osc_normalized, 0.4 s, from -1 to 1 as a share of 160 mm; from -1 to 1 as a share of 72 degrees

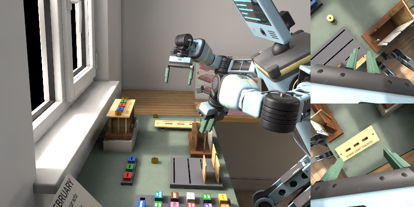R 537 -309 222, 12 34 -93, 95 -32 0, 110. L 433 174 147, 23 -31 -92, -80 -60 0, 24. Base. Camera 572 1526 634, 4 -96 -28, -100 -5 2

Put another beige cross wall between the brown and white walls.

[0.000, 0.000, 0.000, 0.000, 0.000, 0.000, -1.00, 0.030, 0.443, -0.020, 0.000, 0.001, -0.203, 0.57, 0.000, 0.000, 0.000]
